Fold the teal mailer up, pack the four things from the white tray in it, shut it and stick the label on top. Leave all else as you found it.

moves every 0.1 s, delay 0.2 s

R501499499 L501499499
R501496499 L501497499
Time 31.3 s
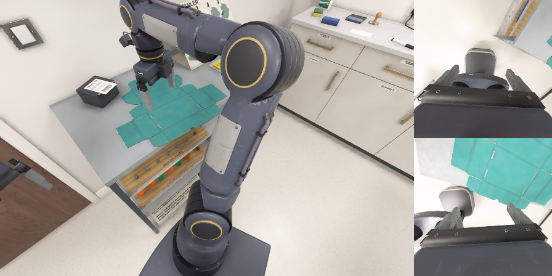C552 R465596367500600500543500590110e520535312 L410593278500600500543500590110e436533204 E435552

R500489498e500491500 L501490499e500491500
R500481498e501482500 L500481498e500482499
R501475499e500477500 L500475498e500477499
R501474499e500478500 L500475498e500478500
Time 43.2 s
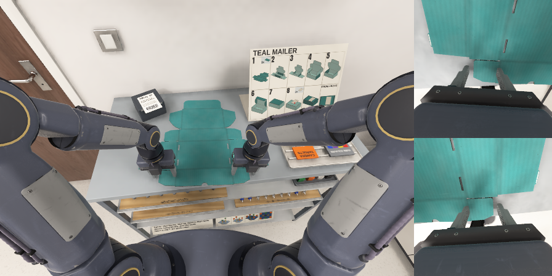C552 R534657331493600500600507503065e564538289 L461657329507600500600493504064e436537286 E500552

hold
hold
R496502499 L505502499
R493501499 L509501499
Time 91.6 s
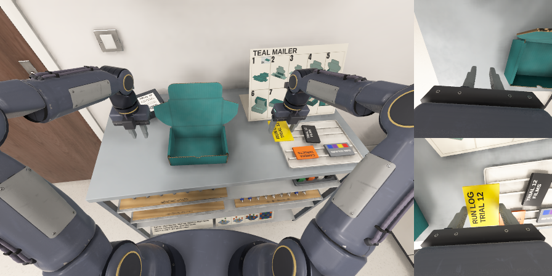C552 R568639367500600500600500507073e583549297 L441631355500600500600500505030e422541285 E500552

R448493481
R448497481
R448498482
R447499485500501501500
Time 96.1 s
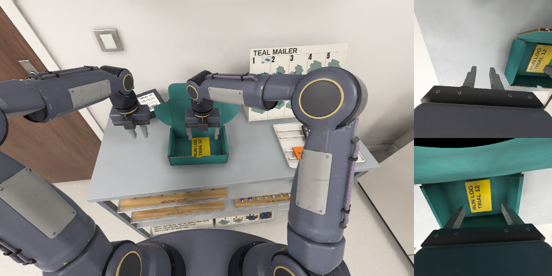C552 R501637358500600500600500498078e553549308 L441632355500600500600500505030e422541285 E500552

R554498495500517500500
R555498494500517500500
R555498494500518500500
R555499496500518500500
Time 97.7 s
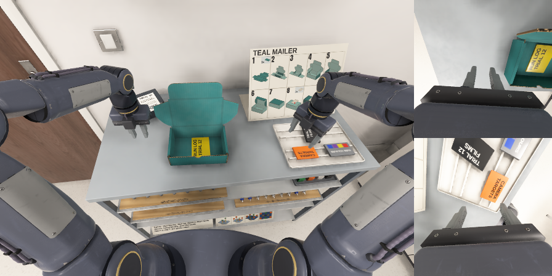C552 R592636355500600500551500414078e583543285 L441631355500600500600500505030e422541286 E500552

R553498498500517499500
R554498498500517499500
R552498499500517500500
R549498499501516500500e516514509
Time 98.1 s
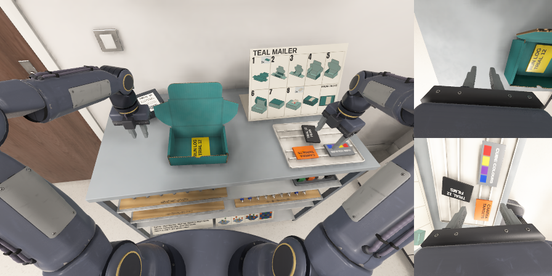C552 R615636355500600499527499404078e588546288 L441631355500600500600500505030e422541286 E500552

R541499499501513499500e515514507
R524501498500508499500e509509506
R509502499
R501501500
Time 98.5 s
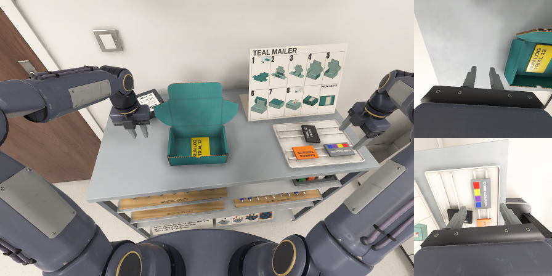C552 R632636355500600500508500400078e593552291 L441631355500600500600500505030e422541285 E500552

hold
hold
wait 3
R497499499
hold
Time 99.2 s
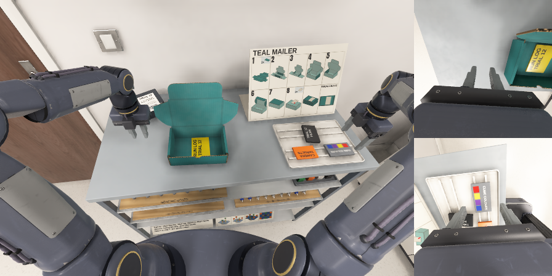C552 R633636355500600500508500400078e594552291 L441632355500600500600500505030e422541286 E500552

hold
hold
R500518499
R499537500500499500500
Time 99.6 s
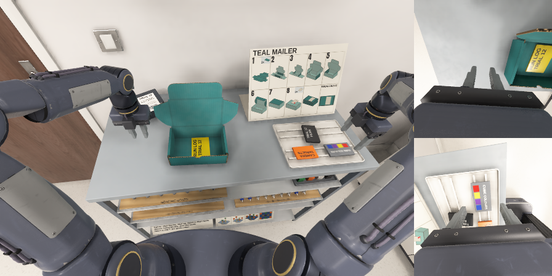C552 R632636355500600500508500400078e594552291 L441631355500600500600500505030e422541286 E500552

R499542500
R500531500
R499522498
R499512498
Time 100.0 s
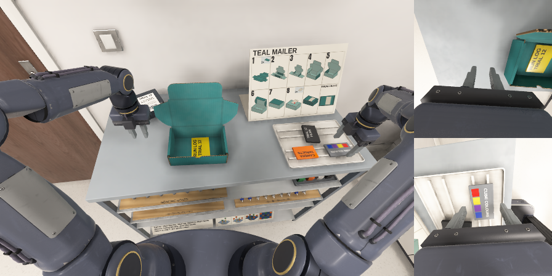C552 R632652355500600499509499400078e596557296 L441632355500600500600500505030e422541285 E500552

R499505499
hold
hold
R500499499501500500475
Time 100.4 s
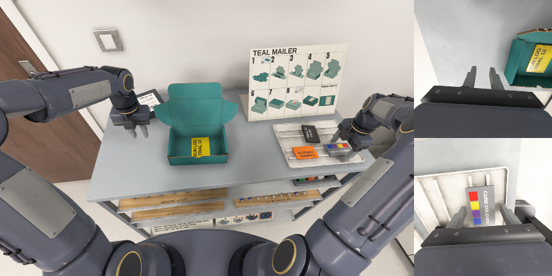C552 R632655355500600500509500400078e596558297 L441631355500600500600500505030e422541285 E500552

hold
hold
hold
hold
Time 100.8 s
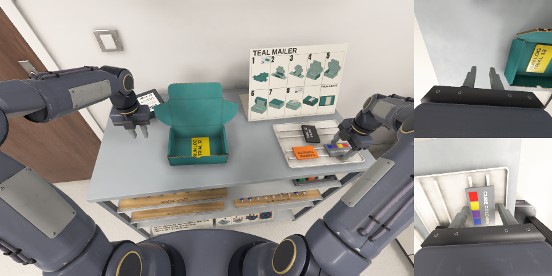C552 R632655355500600500509500400058e597558296 L441631355500600500600500505030e422541286 E500552

hold
R499499499500500500494
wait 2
R489484499500496500500
R477471500500492500500
R463471500500488500500
R454478499499485500500
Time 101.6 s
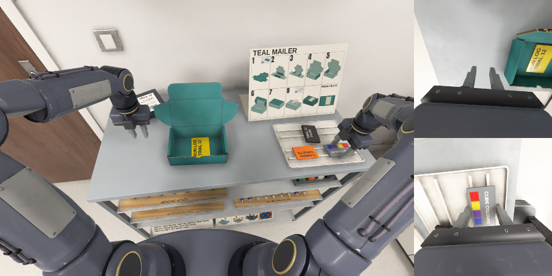C552 R629651355500600501513501401057e594554294 L441631355500600500600500505030e422541285 E500552

R450481500499484500500
R450482500500484500500
R448483499500483500500
R448484499500483501500
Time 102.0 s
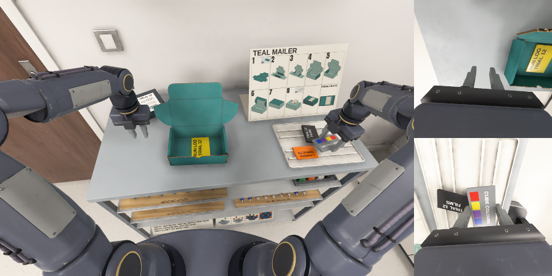C552 R610642355500600500533500406057e587546288 L441632355500600500600500505030e422541286 E500552

R448488499500483501500
R448492500500483500500
R446496500500483500500
R447498500500484500500
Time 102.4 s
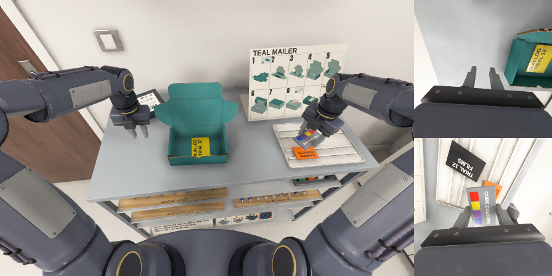C552 R588637355500600500556500417057e582542285 L441632355500600500600500505030e422541286 E500552

R448498499500484500500
R447498499500484501500
R447498500500484501500e492503511
R448499500500483500500
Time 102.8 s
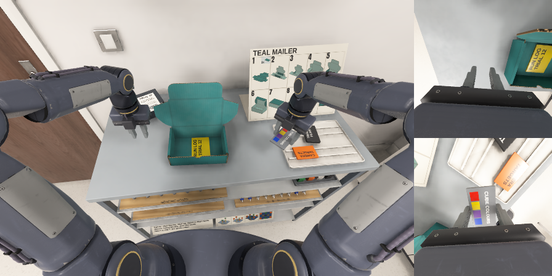C552 R566636356501600500575500433057e577541287 L441632355500600500600500505030e422541286 E500552

R447499499500483500500
R446498500500483500500
R447499501500484500500
R447500502500484501500
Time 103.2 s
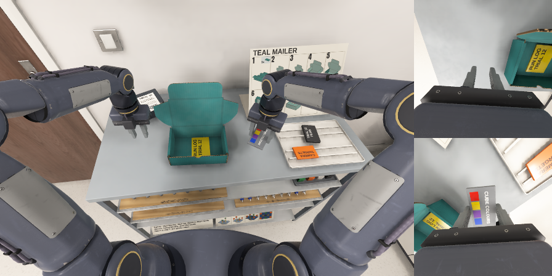C552 R543635356500600500589500454057e572542293 L441631355500600500600500505030e422541285 E500552

R447500503500484501500
R448500503500483500500
R448500503500483500500
R448501503501484501500
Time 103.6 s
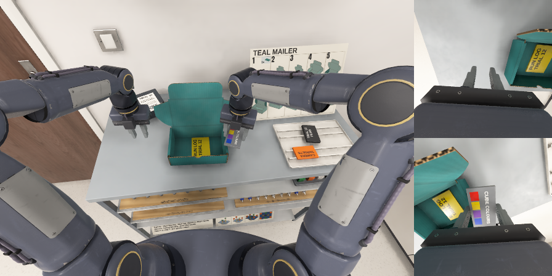C552 R520635357500600500597500476057e562545302 L441631355500600500600500505030e422541285 E500552

R452501503501485501500
R457502503500486500500
R472504502500491500500
R488506500
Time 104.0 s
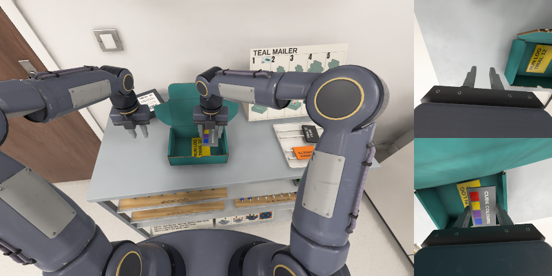C552 R499636359500600500600500500057e551550309 L441631355500600500600500505030e422541285 E500552

hold
R501500499
hold
hold
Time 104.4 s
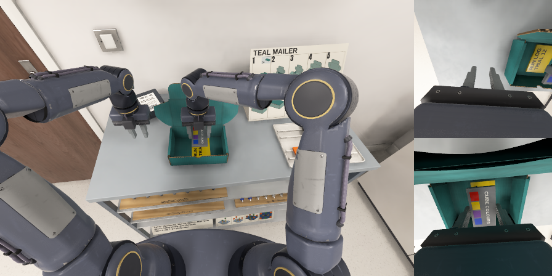C552 R493638359500600500600500505057e548552311 L441631355500600500600500505030e422541285 E500552

hold
R501500499
R502500499
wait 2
R501499499
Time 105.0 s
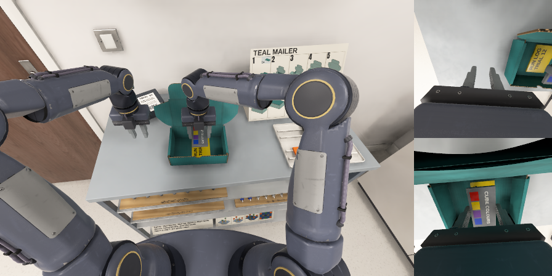C552 R494638360500600500600500505057e548552311 L441631355500600500600500505030e422541285 E500552

hold
R501502499
R501516499500499500500
R501532499e499512512
R500536499
R500530499
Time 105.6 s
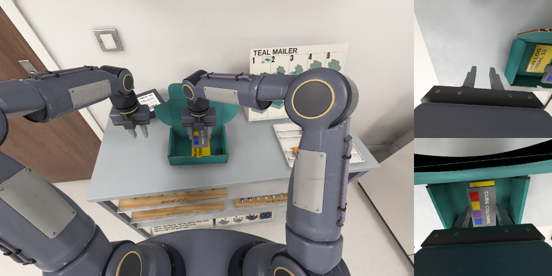C552 R494643360500600500600500506057e548554313 L441631355500600500600500505030e422541286 E500552

R501521499
R501513498500500500514
R501506499501500500513
hold
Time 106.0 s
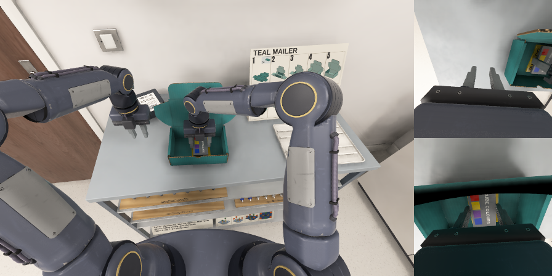C552 R494655359500600500600500506057e547557316 L441631355500600500600500505030e422541285 E500552

hold
R500499499
hold
hold
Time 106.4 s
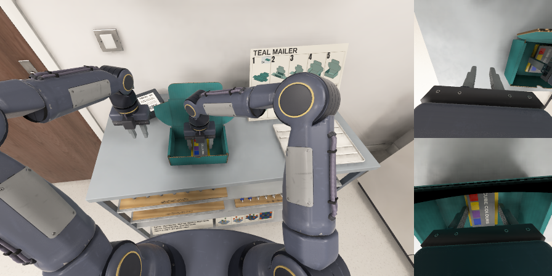C552 R494656359500600500600500506070e546557316 L441631355500600500600500505030e422541285 E500552

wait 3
R501476500
R502455500500500500505
R508451499
R518461498499501500500
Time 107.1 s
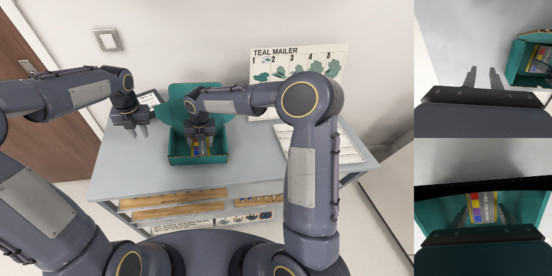C552 R494646360500600501600500506070e548554313 L441631355500600500600500505030e422541285 E500552

R534476497
R548490495500502500500
R554498494500502500500
R556498494500502500500e535492482
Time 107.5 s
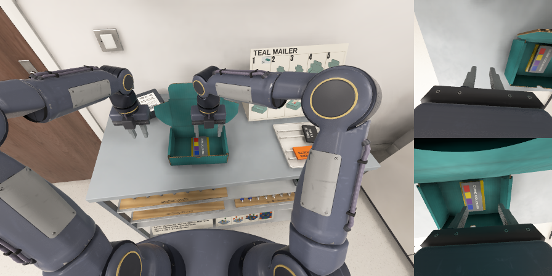C552 R507636359500600500600500504074e558548306 L441631355500600500600500505030e422541285 E500552

R555498494
R555499496500502500500
R554499501
R555500506500502500500
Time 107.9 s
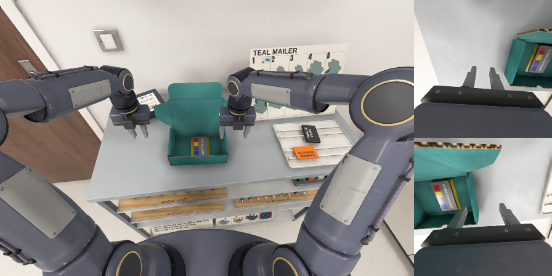C552 R530635357500600500600500502075e571545297 L441631355500600500600500505030e422541285 E500552

R554500510500502500500
R554501512500502499500
R552500513500502499500
R552500513
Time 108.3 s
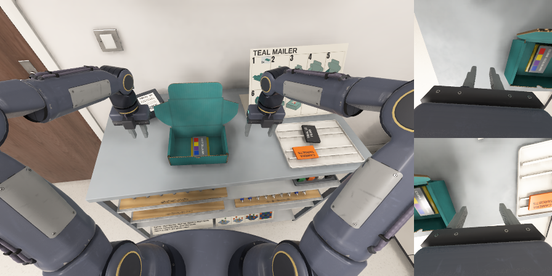C552 R554636361500600500600500499075e579545293 L441631355500600500600500505030e422541286 E500552

R555501513500502500500
R555501513500502500500
R553500513500502500500
R551499513500502499500
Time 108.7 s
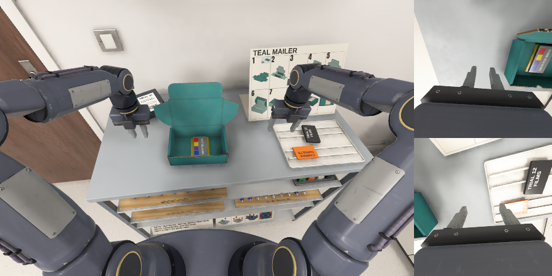C552 R577636367499600500600501496075e584548294 L441631355500600500600500505030e422541285 E500552

R552498513500502499500
R552498513
R549498511501502500500
R541499509e514518510
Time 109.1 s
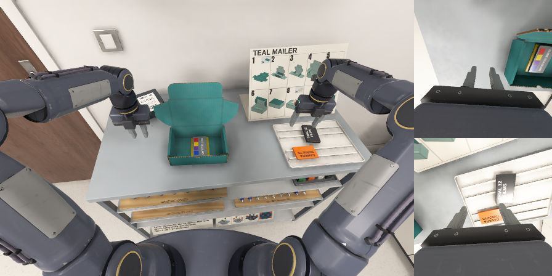C552 R599636373500600499600500494075e590554299 L441631355500600500600500505030e422541285 E500552

R525500506e510513507
R510502502500501499500
hold
hold
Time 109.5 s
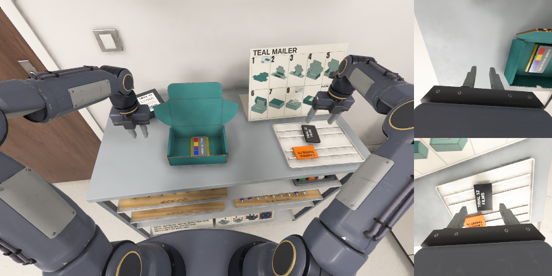C552 R611636376500600500600500492075e594559301 L441631355500600500600500505030e422541285 E500552

hold
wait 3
R498499499
hold
hold
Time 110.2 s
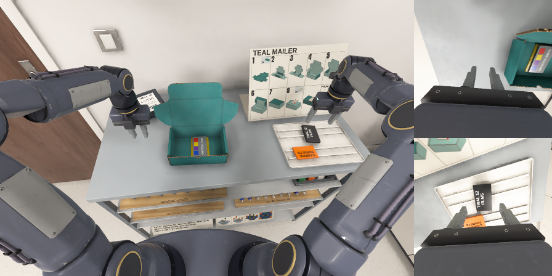C552 R611636376500600500600500492075e594559301 L441631355500600500600500505030e422541285 E500552

hold
R500519499
R500538500
R500542499
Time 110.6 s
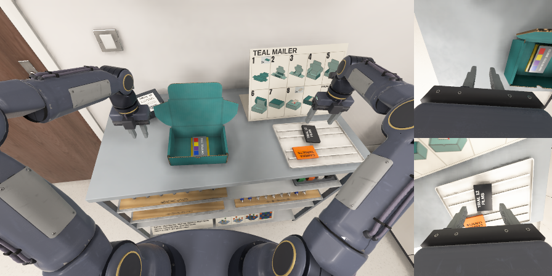C552 R610637376500600500600500492075e594560302 L441631355500600500600500505030e422541285 E500552

R500531499
R500521499
R500512499
R500505499
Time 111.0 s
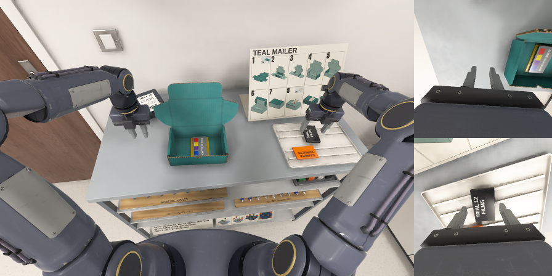C552 R610653376500600500600500492075e596565305 L441631355500600500600500505030e422541285 E500552

hold
R499499499
R499499499500500500475
hold
hold
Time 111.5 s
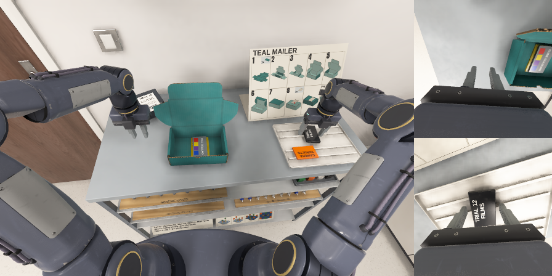C552 R610655376500600500600500492075e596565305 L441631355500600500600500505030e422541285 E500552

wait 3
R500499499500500500494
hold
hold
R489484496
R477469493500499500500
